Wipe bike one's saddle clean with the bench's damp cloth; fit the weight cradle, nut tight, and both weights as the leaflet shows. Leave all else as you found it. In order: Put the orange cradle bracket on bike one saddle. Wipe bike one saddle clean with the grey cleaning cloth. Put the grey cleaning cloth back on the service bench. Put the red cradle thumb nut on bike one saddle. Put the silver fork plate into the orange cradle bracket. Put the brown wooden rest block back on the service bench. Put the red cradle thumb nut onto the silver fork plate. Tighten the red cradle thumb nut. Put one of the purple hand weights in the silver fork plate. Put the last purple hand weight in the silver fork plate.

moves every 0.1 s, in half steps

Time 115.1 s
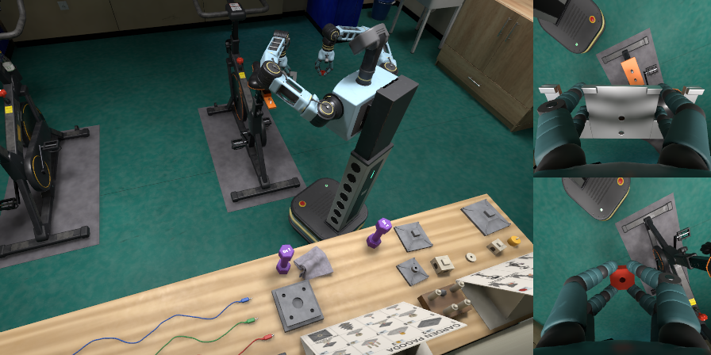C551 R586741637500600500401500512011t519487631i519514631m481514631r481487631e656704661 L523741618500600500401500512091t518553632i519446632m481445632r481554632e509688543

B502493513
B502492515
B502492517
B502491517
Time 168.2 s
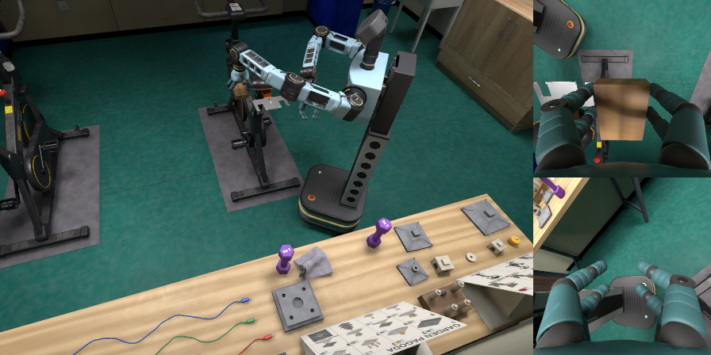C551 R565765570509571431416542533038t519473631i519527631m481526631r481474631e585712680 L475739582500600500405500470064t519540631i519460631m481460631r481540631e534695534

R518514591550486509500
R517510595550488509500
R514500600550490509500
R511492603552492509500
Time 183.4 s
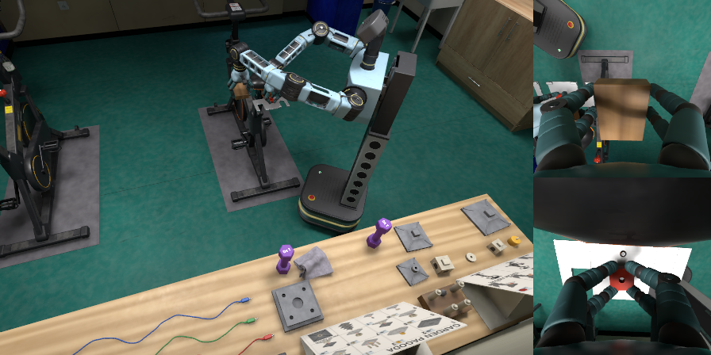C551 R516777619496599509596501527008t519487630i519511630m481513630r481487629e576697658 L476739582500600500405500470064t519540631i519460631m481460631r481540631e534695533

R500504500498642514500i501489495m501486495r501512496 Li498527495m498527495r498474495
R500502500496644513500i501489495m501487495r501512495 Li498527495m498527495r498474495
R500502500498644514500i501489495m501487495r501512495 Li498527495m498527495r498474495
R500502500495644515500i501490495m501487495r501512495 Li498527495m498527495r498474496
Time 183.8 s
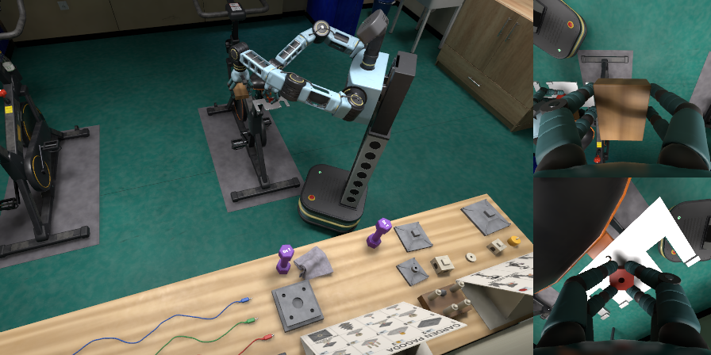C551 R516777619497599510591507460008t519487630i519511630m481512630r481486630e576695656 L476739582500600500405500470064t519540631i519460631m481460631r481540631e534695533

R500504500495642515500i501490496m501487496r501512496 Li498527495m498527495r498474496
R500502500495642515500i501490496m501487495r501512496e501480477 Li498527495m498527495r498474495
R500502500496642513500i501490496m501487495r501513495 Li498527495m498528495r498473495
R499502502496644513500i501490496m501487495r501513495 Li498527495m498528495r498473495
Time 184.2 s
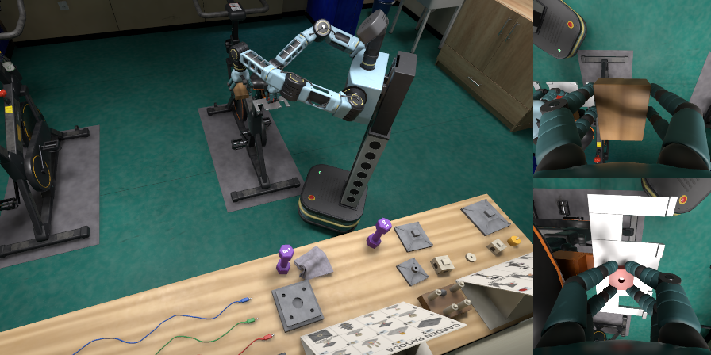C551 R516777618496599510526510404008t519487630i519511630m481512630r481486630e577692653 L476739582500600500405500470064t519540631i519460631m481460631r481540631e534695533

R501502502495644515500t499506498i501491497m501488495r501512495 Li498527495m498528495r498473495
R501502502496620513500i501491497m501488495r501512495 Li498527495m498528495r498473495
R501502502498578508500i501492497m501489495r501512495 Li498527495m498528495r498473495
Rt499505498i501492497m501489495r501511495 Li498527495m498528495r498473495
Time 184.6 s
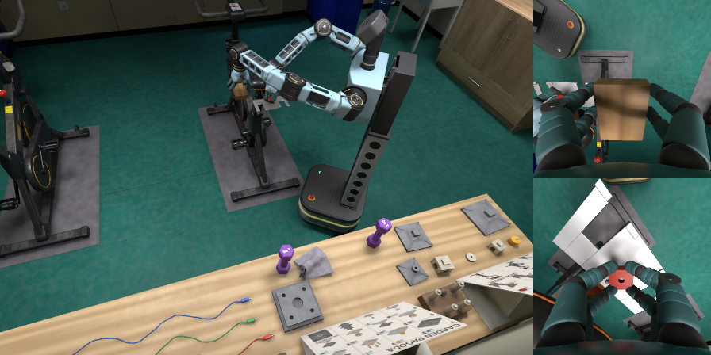C551 R516777618497599510459508409008t519487630i519511630m481512630r481486630e577689650 L475739582500600500405500470064t519540631i519460631m481460631r481540631e534695533

Ri501492497m501489495r501511495 Li498527495m498528495r498473495
R501502502501504502500i501492497m501489495r501511495 Li498527495m498528495r498473495
Rt499506498i501491497m501488495r501513495 Li498527495m498528495r498473495
Rt499507497i501490496m501486494r501514493 Li498527495m498528495r498473495
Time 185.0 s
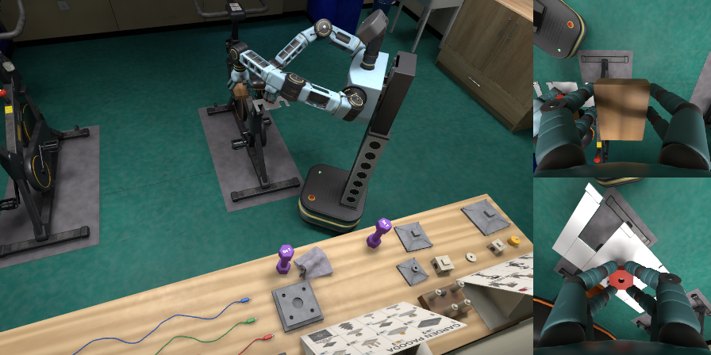C551 R516777618497599510454507412008t519487630i519511629m481513630r481486630e577689649 L475739582500600500405500470064t519540631i519460631m481460631r481540631e534695533

Rt499508497i501489496m501485494r501515493 Li498527495m498528495r498473495
Rt500506498i501492497m501489496r501512495 Li498527495m498528495r498473495
R502498501510500503500t500502500i500497499m500496499r500504499 Li498527495m498528495r498473495
R502494499515492505500t500499500i500501500m500501500r500499500 Li498527495m498528495r498473495
R502494499517454499500t500496500i500503500m500503500r500497500 Li498527495m498528495r498473495
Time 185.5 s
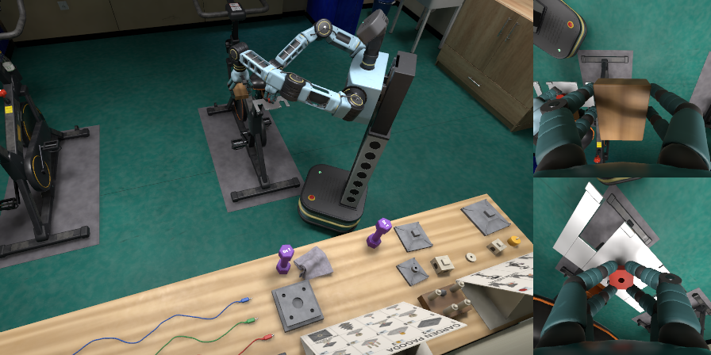C551 R516777618496599513454510412009t519487630i519511629m481513631r481485631e577688648 L475739582500600500405500470064t519540631i519460631m481460631r481540631e534695533

R504496501516410490500t500495500i500505500m500505500r500495500e497518511 Li498527495m498528495r498473495
R504496501512374481500t500490500i500511501m500510500r500491500 Li498527495m498528495r498473495
R503498503509360476500t500491501i500512501r500491500 Li498527495m498528495r498473495
R502500501508354475500t500494500i500510501r500494500 Li498527495m498528495r498473495
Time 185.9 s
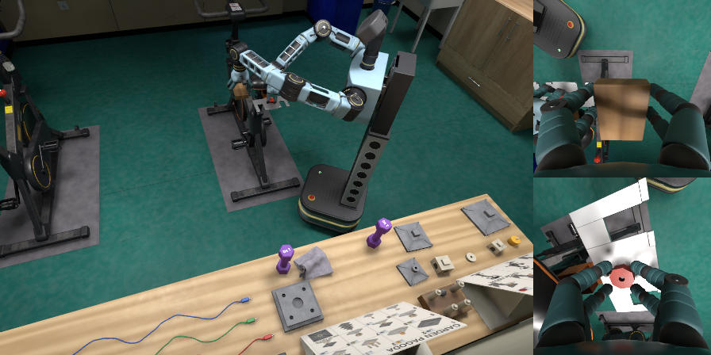C551 R516776618495598518510518402027t519478631i519521630m481521631r481477631e577691650 L475739582500600500405500470064t519540631i519460631m481460631r481540631e534695533

R502500501508354475500i500504501r500499500 Li498527495m498528495r498473495
R504500499509352476500 Li498527495m498528495r498473495
R502498501509354476500i500499500 Li498527495m498528495r498473495
R504498501509352476500 Li498527495m498528495r498473495
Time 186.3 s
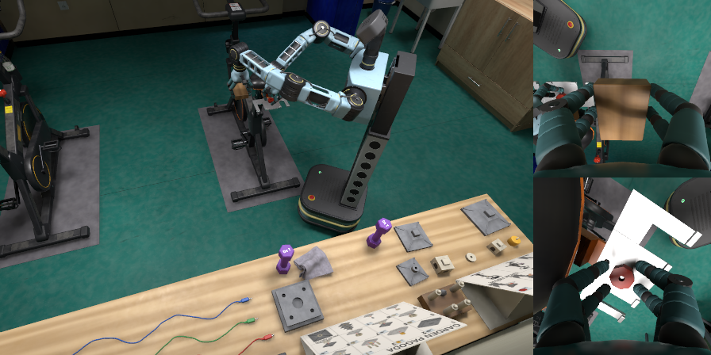C551 R516776618494598518580515442033t519475630i519525631m481524631r481475631e576694653 L475739582500600500405500470064t519540631i519460631m481460631r481540631e534695533

R502498501508354473500 Li498527495m498528495r498473495
R504500501508352473500 Li498527495m498528495r498473495
R501500502508354473500 Li498527495m498528495r498473495
R502500501508352475500e498512506 Li498527495m498528495r498473495
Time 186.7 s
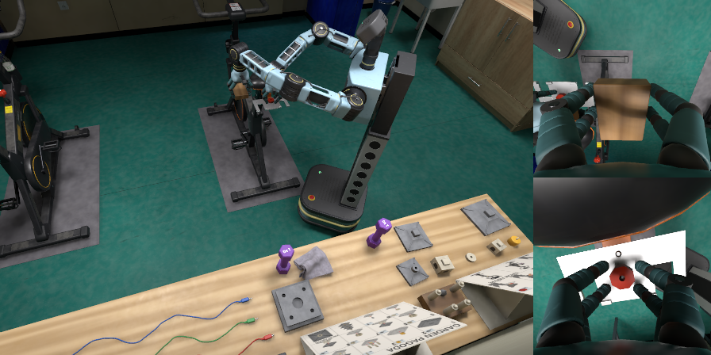C551 R516776618494598517598502521033t519475630i519524631m481524631r481476631e576697655 L475739582500600500405500470064t519540631i519460631m481460631r481540631e534695533

R504500501508352475500 Li498527495m498528495r498473495
R504498499508352475500 Li498527495m498528495r498473495
R504498501509354476500 Li498527495m498528495r498473495
R502498501509354476500 Li498527495m498528495r498473495
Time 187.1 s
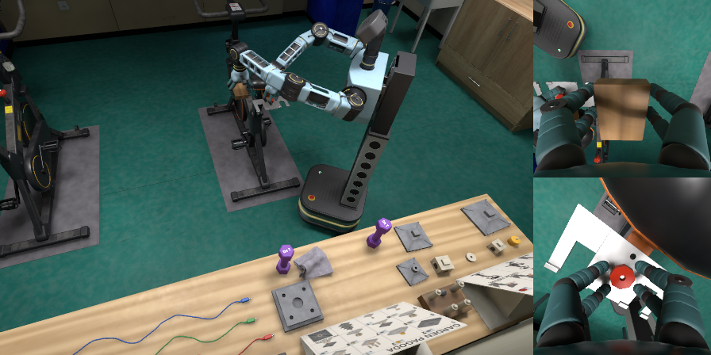C551 R516776618494598517559490580033t519475630i519524631m481524631r481476631e576698656 L475739582500600500405500470064t519540631i519460631m481460631r481540631e534695533

R502500501508354473500 Li498527495m498528494r498473495
R502498501508352473500 Li498527495m498528494r498473495
R502498501508352473500 Li498527495m498528495r498473495
R504498501508352475500 Li498527495m498528495r498473495
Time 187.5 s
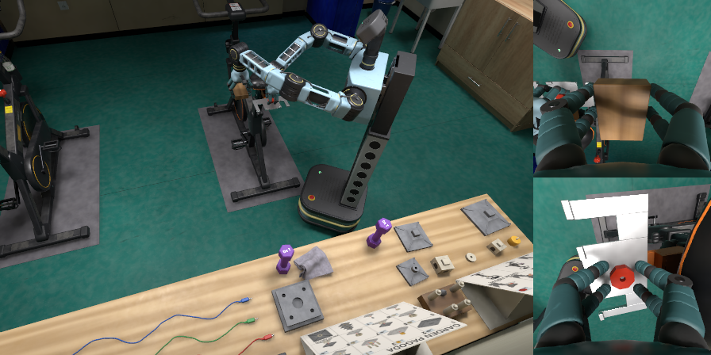C551 R516776618494598517471482594033t519475630i519524631m481524631r481476631e575701657 L475739582500600500405500470064t519540631i519460631m481460631r481540631e534695533

R504500501508352475500e498508501 Li498527495m498528495r498473495
R504500501508354475500 Li498527495m498528495r498473495
R502500501508354475500 Li498527495m498528495r498473495
R502498501510354474500 Li498527495m498528495r498473495
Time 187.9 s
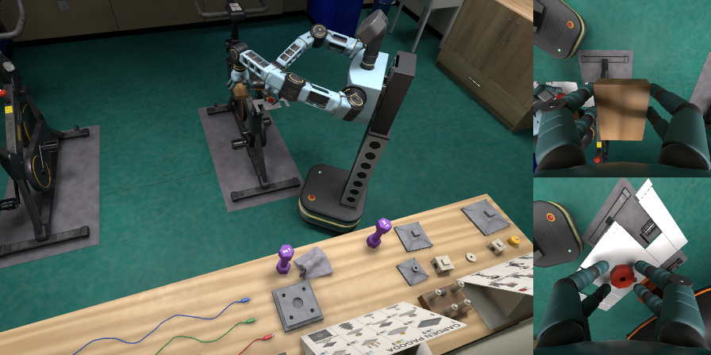C551 R516776618494598517410487541033t519475630i519524631m481524631r481476631e575702658 L475739582500600500405500470064t519540631i519460631m481460631r481540631e534695533

R502498501509358476500 Li497527495m498528495r497473495
R504498501506384479500 Li497527495m497528495r497473495
R504498501505418485500 Li497527495m497528495r497473495
R502498501502454492500 Li497527495m497528495r497473495
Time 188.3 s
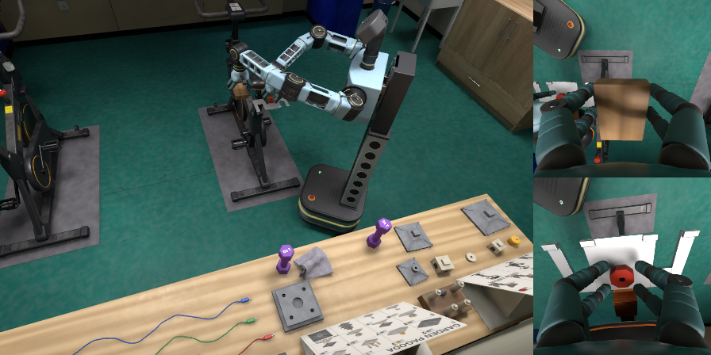C551 R516776618494598517402498479033t519475630i519524631m481524631r481476631e575703658 L475739582500600500405500470064t519540631i519460631m481460631r481540631e534695533

R502500501 Li497527495m497528495r497473495
Li497527495m497528495r497473495
Li497527495m497528495r497473495
Li497527495m497528495r497473495
Li497527495m497528495r497473495
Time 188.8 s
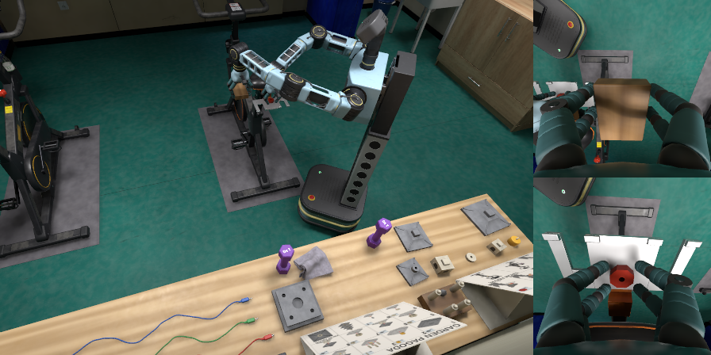C551 R516776618494598517406500465033t519475630i519524631m481524631r481476631e575703658 L475739582500600500405500470064t519540631i519460631m481460631r481540631e534695533

R504500501498500499500t500511500i500489500m500489500r500511500 Li497527495m497528495r497473495
R503500503494500498500 Li497527495m497528495r497473495
R501502502492500498500t500503500i500498500m500498500r500502500 Li497527495m497528495r497473495
R501504502490500497500t500506498i500489496m500490496r500511496 Li497527495m497528495r497473495
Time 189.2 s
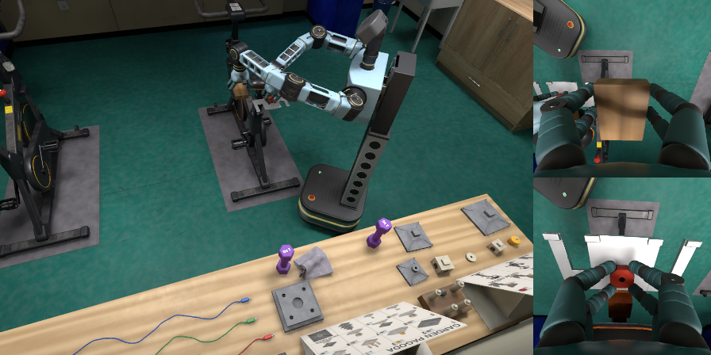C551 R516777618495599515406500465018t519483631i519517631m481517631r481483631e575704659 L475739582500600500405500470064t519540631i519460631m481460631r481540631e534695533

R501504502492508498500t500513495i500478490m500479491r500522490 Li497527495m497528495r497473495
R504502501494520500500t500522490i500467482m500467483r500533482 Li497527495m497528495r497473495
R504500501496550505500t500514494i500476489m500477489r500525488 Li497527495m497528495r497473495
R504498501495588511500t499512495i500479490m500480490r500522489 Li497527495m497528495r497473495
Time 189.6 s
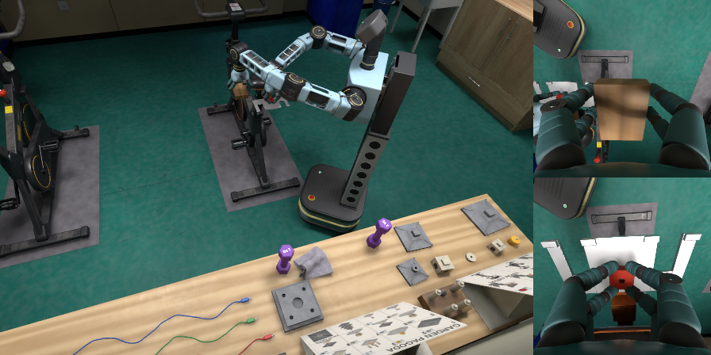C551 R516777619496599512402499480008t519488629i519512629m481512629r481487630e576705660 L475739582500600500405500470064t519540631i519460631m481460631r481540631e534695533

R504498501495620515500r500522489e501490496 Li497527495m497528495r497473495
R504498501495640517500t499513495i500477488m500478489r500524488 Li497527495m497528494r497473495
R502500501495646517500t499514493i500475486m500476487r500525486 Li497527495m497528494r497473495
R502500501494648519500r500525486 Li497527495m497528495r497473495
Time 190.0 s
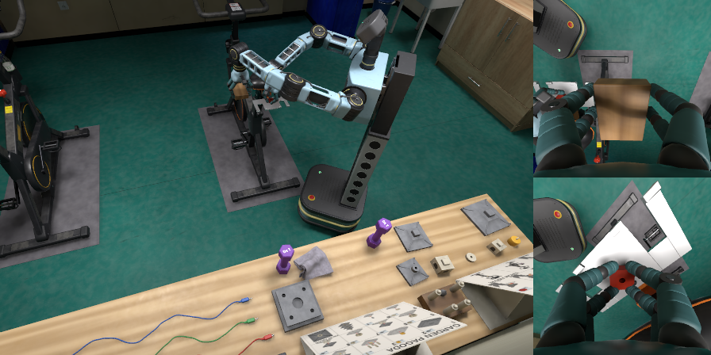C551 R516777619497599512415491552008t519488629i519512630m481512629r481488629e576703660 L475739582500600500405500470064t519540631i519460631m481460631r481540631e534695533

R502498501494648519500t500513494i500476487r500524488 Li497527495m497528495r497473495
R502498501494648519500i500477488m500477488r500523489 Li497527495m497528495r497473495
R502498501494650519500e502486494 Li497527495m497528495r497473495
R502498501494650521500 Li497527495m497528495r497473495
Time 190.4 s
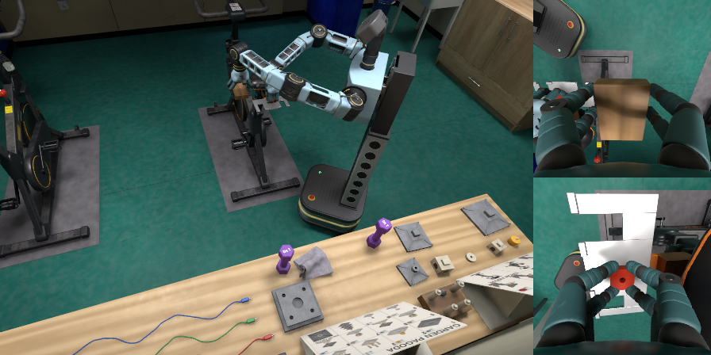C551 R516777619497599512472488595008t519488629i519512630m481512629r481488629e576702659 L475739582500600500405500470064t519540631i519460631m481460631r481540631e534695533

R502498501494650521500t499511495m500478489r500521490 Li497527495m497528494r497473495
R502498501496648522500 Li497527495m497528494r497473495
R502498501496648520500i500478488m500479490r500519491 Li497527495m497528495r497473495
R502500501496648520500t499510495m500480490 Li497527495m497528495r497473495
